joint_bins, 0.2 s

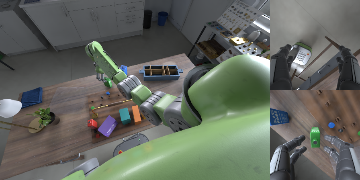R joints -12 32 30 41 133 130 16, 630 -78 125, 0 0 -100, -63 78 -1, 51, tips 19 -34 147, 18 33 147, -18 33 147, -18 -34 147. L joints 93 -21 78 52 126 140 -120, 63 598 124, 0 0 -100, 89 45 0, 126, tips 18 74 147, 18 -74 147, -18 -74 147, -18 74 147. Torso joints 802. Base. Head -30 60. Camera 91 -31 772, 43 -25 -87, -50 -87 0

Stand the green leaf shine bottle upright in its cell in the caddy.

128 129 121 129 133 120 134 103 128 128 128 128 128 128 128 128 128 128 128 128 128 128 128 128 128 128 128 255 128 128 128 128 128 128 128 128 128 128 128 128 128 128 128 128 128 128
